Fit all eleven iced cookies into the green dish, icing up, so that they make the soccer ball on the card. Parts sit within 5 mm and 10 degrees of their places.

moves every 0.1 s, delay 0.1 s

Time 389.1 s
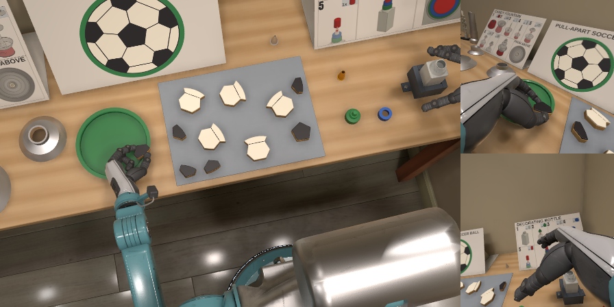C576 R605772355422559520516487598096t515488623i521606624m504606625e663792268 L446827328537557573589500455012t515472624i515435625m507456567e472807213

L490508493
L497503498
hold
hold
hold
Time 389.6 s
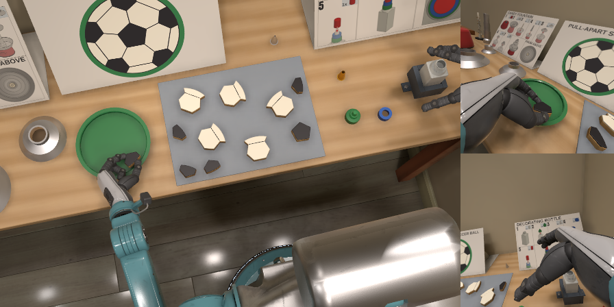C576 R605772355422559520516487598096t515488623i521606624m504606625e663792268 L443829326534558574591499459012t515472624i515435625m507456567e474807212

L500501501
L500504500500499500500
L500506500
L500506500501499501500
L499506500
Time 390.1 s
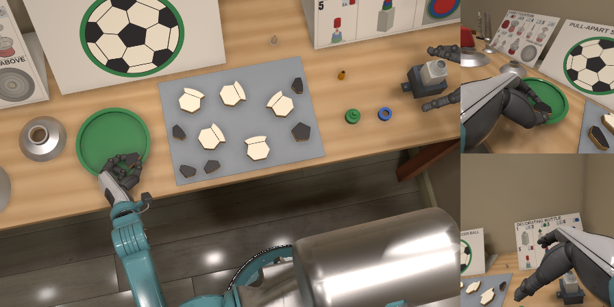C576 R605772355422559520516487598096t515488623i521606624m504606625e663792268 L443831326533557575592499460012t515472624i515435625m507456567e475807212

L500506500
L500505500
L500503500
hold
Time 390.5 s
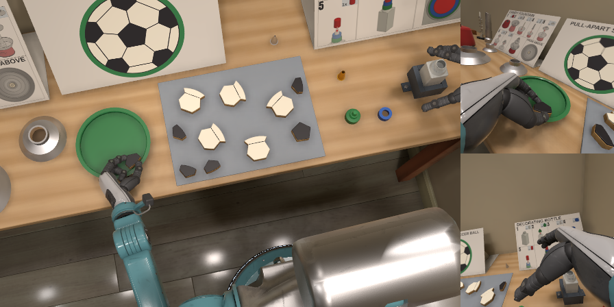C576 R605772355422559520516487598096t515488623i521606624m504606625e663792268 L443833326532557575592500460012t515472624i515435625m507456567e476808212

hold
L500499500t500497499i501503499
Lt500499500i500501500
L500498500t500501500i500499500
L500497500t500502500i500498500
